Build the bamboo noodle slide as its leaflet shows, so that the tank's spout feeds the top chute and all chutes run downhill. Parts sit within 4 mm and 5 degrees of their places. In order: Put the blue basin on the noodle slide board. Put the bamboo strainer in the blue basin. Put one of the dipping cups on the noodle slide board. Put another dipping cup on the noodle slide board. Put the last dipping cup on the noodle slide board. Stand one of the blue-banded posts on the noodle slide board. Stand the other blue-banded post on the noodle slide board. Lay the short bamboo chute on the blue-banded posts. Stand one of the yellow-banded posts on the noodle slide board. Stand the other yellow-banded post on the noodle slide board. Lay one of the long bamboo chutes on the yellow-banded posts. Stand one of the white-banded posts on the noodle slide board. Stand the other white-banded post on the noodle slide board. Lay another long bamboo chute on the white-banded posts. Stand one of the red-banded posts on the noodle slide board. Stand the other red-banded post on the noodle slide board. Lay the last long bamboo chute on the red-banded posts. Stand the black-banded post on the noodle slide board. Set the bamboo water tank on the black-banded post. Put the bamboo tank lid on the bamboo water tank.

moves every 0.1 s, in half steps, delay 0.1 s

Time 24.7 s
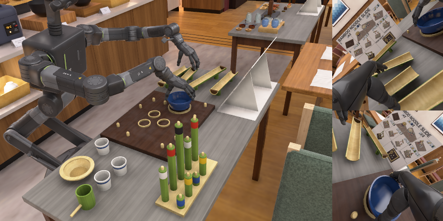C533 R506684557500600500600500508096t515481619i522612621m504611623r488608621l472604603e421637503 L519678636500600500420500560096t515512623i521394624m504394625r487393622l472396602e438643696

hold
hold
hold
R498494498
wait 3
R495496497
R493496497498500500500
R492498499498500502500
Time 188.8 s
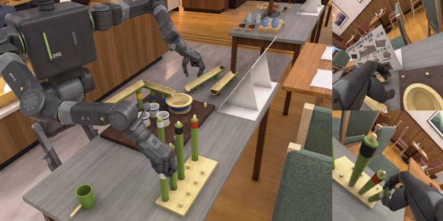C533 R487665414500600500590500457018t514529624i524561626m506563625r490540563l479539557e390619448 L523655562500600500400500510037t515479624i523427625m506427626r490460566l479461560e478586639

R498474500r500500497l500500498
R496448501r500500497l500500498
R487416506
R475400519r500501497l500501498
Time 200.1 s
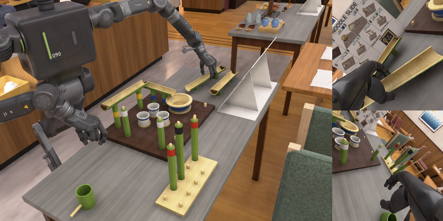C533 R427657446500600500600500505037t515521625i524572626m506573625r490541566l478539559e326621430 L549690627506600505433500575044t515485625i524425626m506425626r490460566l479461560e482585635

Lt500494500i500501500m500503499l500500499
Lt501488499i500503499m500505499r500500497l500500497
Lt501486498i500505499m500506499l501500497
L500492498t500488498r500500497
L500470498t500487498i499506499m500508498r500500497l501499497
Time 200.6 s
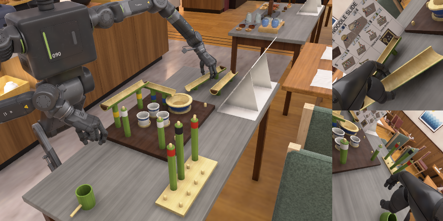C533 R427657446500600500600500505037t515521625i524572626m506573625r490541566l478539559e326621430 L549690627506600505433500575042t515483625i524425625m506425626r490460563l479461557e482585635

L495442493t500488498
L477420472r500500497l500500498
L456412445r500499497l500500498
L435422418
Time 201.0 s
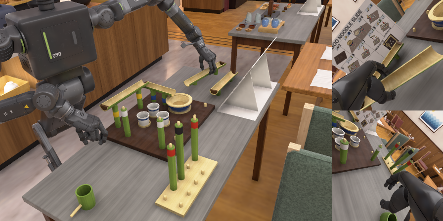C533 R427657446500600500600500505037t515521625i524572626m506573625r490541566l478539559e326621430 L545678622506600505433500575042t515483624i523426625m506426625r490460559l479460554e479571636

L424432402
L421446394r500499498l500499498
L423452394
L428460399
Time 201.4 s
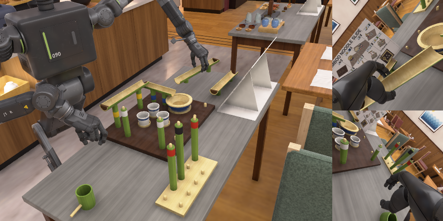C533 R426657446500600500600500505037t515521625i524572626m506573625r490541566l478539559e326621430 L531667604506600505433500574042t515483624i523426625m506426625r490458557l478459552e471557638

L433464404r499499499l500499499
L438468409
L437468405
L434466400
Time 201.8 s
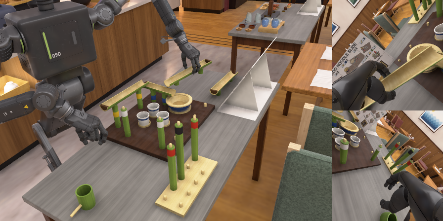C533 R427657446500600500600500505037t515521625i524572626m506573625r490541566l478539559e326621430 L519661586506600505433500575042t515483624i523426625m506426625r490458556l478458551e467554640

L430464390
L427464385e516518497
L425466381498502502500
L427466381498506500500
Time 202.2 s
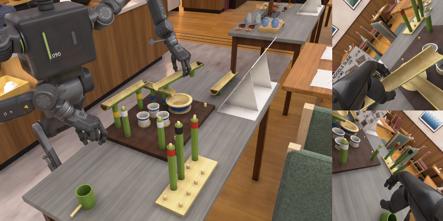C533 R426657446500600500600500505037t515521625i524572626m506573625r490541566l478539559e326621430 L505654565506600505434500575042t515483624i523426625m506426625r490458556l478458551e469558640

L429468380498512500500
L436470391500526500500
L442474402500540500500
L447476406500552500500
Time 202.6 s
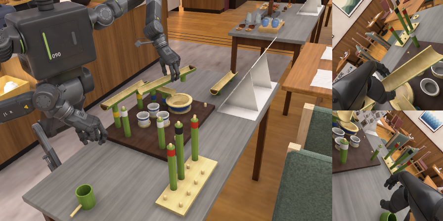C533 R427657446500600500600500505037t515521625i524572626m506573625r490541566l478539559e326621430 L493649544506600504446500584042t515483624i523426625m506426625r490458556l478458551e478572636

L447478406500558500500
L449478403500560500500
L449478403500560500500e544648423
L448480401500560500500e541632399
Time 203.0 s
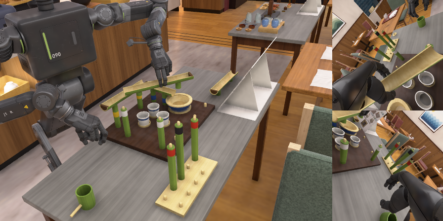C533 R427657446500600500600500505037t515521625i524572626m506573625r490541566l478539559e326621430 L483645526507600501481500598042t515483624i523426625m506426625r490458556l478458551e487598627

L450480401500560500500
L450484399500560500500
L452486401500558500500
L453490403500558500500
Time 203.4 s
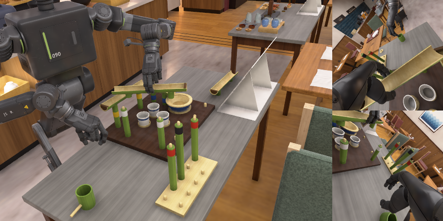C533 R427657446500600500600500505037t515521625i524572626m506573625r490541566l478539559e326621430 L474642507507600499520500598042t515483624i523426625m506426625r490458556l478458551e493616603

L458496410498554500500
L467508427498544500500
L477516447498532500500
L487514474498518500500
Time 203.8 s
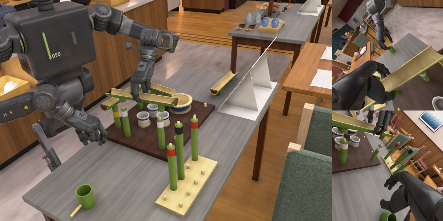C533 R427658446500600500600500505037t515521625i524572626m506573625r490541566l478539559e326621430 L467643492506600497549500587042t515483624i523426625m506426625r490458556l478458551e494622584

L494506491
hold
hold
hold
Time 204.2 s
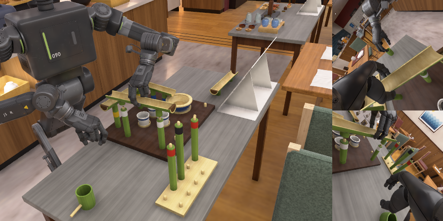C533 R427657446500600500600500505037t515521625i524572626m506573625r490541566l478539559e326621430 L467645491506600496552501586042t515483624i523426625m506426625r490458556l478458551e494623583

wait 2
L498496502502500498500
hold
L498498502499500496500
L499500504497500496500
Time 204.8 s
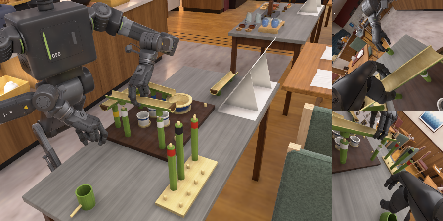C533 R427657446500600500600500505037t515521625i524572626m506573625r490541566l478539559e326621430 L467644491507600496552500586042t515483624i523426625m506426625r490458556l478458551e494623582

hold
L498500502498500498500i500506499m500507499r500499499
L498504502
L498508502
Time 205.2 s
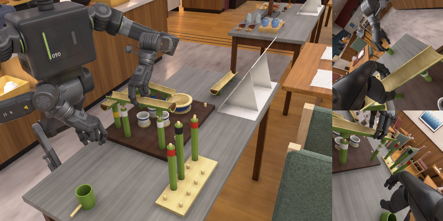C533 R427657446500600500600500505037t515521625i524572626m506573625r490541566l478539559e326621430 L467645491508600495552500586042t515483624i524426625m506426626r490457556l478458551e494623583

L500512502
L500512500
L498512502
L498510502
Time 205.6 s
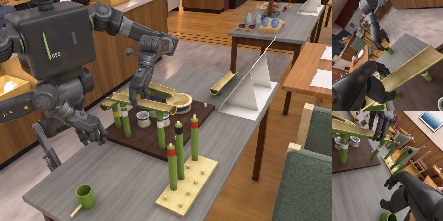C533 R427657446500600500600500505037t515521625i524572626m506573625r490541566l478539559e326621430 L467648491508600495551500586042t515483624i524426625m506426626r490457556l478458551e494624584

L498510502
L500510500
L500512500
hold
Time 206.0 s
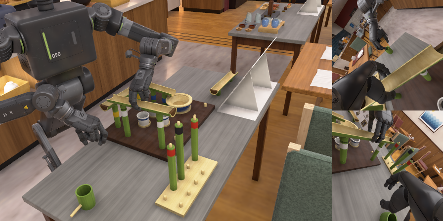C533 R427657446500600500600500505037t515521625i524572626m506573625r490541566l478539559e326621430 L467650491508600495552500586042t515483624i524426625m506426626r490457556l478458551e493624585

L498504502
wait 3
Lt501491499i499504500m500505499
Lt500497500i500501500m500501500
Lt500501500i500499500m500499500
Lt500501500i500499500m500499500
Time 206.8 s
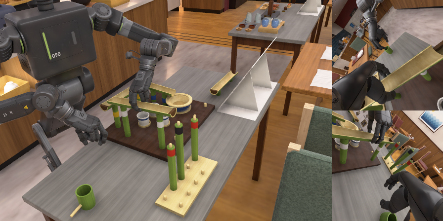C533 R427657446500600500600500505037t515521625i524572626m506573625r490541566l478539559e326621430 L467651491508600495552500586045t515485625i524425625m506425626r490457556l478458551e493625585

Lt500502500i500498500m500498500
Lt500502500i500497500m500497500
Li500498500m500498500
Lt500499500m500497500r500502504l500501503
Li500499500m500499499
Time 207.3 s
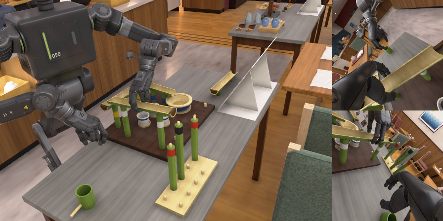C533 R427657446500600500600500505037t515521625i524572626m506573625r490541566l478539559e326621430 L467651491508600495552500586049t515486625i524422625m507422626r490458556l478459551e493625585

Lr500502507l501502506
L500492500t500502500i500497500m500497499l501501503
L500474500t500505500i500494500m500494500r500500504
L499450496t500496500i500504500m500504500r500500504l500500504
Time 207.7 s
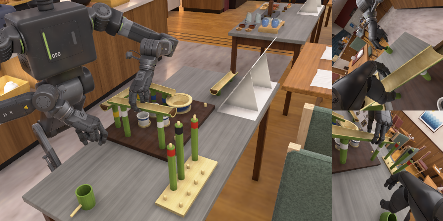C533 R427657446500600500600500505037t515521625i524572626m506573625r490541566l478539559e326621430 L467649491508600495551500586053t515487625i524419625m507418625r490460563l478461556e493625585

L502424479i500505500m500505500
L507414458
L515426434500494502500t500499500m500502500
L522448419500484502500t500496499i500503499m500503499r500500499l501500499
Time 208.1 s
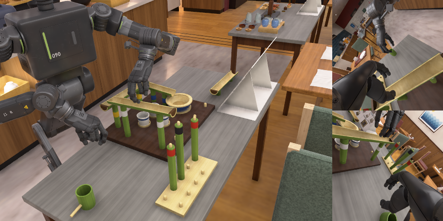C533 R427657446500600500600500505037t515521625i524572626m506573625r490541566l478539559e326621430 L468635484508600495551500586044t515482625i524424626m507423625r490460566l478461560e496619574

L531468399503470504500t500498500i500503500m500503500r500500499l501500500
L538482390503458504500t500498500i500502500m500501500
L542494381501450504500t500494499i499503500m500503500r500500498l500500499
L546504380501448504500t500498500i500501500m500501500r500500501l500501500
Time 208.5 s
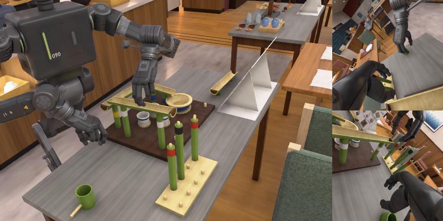C533 R427658446500600500600500505037t515521625i524572626m506573625r490541566l478539559e326621430 L475631464506600499529499596037t515479624i524427625m506426625r490460565l479461559e494616556

L551514382499446504500t500495499i500503499m500503499r500500499l500500499
L553522385499448504500t500503500i500499500m500500501r500500501l500500501
L556532391499448504500
L558536399499450504500t500503501m500499501
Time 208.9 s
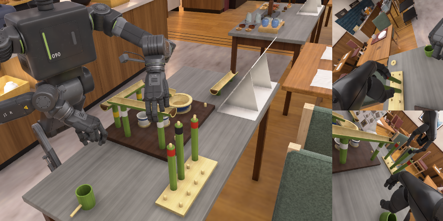C533 R426657446500600500600500505037t515521625i524572626m506573625r490541566l478539559e326621430 L485635441502600501495499600035t515478624i523428625m507427626r490460566l478461560e487613538

L551540418496462503500
L541538434496474501500
L531538456498486498500
L522534474498494498500
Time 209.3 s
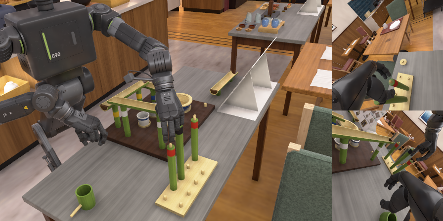C533 R426658446500600500600500505037t515521625i524572626m506573625r490541566l478539559e326621430 L492642428499600501477499597037t515479625i523427625m507427626r490460566l478461560e481610529

L512522490
hold
hold
hold
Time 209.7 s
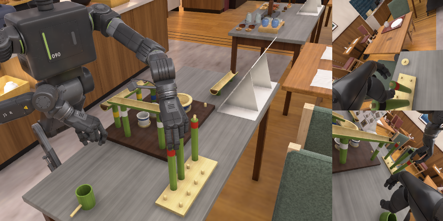C533 R426657446500600500600500505037t515521625i524572626m506573625r490541566l478539559e326621430 L494646426500600500475500597037t515479625i523427625m507427626r490460566l478461560e478610526

hold
hold
hold
L501498506
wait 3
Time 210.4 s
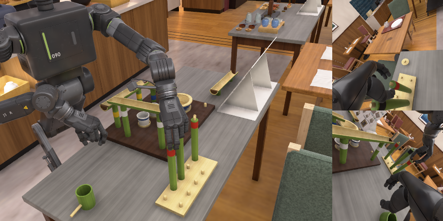C533 R426658446500600500600500505037t515521625i524572626m506573625r490541566l478539559e326621430 L494646426500600500475500597037t515479625i523427625m507427626r490460566l478461560e478611526

L501504504
L501514506500498500500
L503526506
L501530504t500496499i500502500m500504499
L501526504t500494499i500504500m500506499
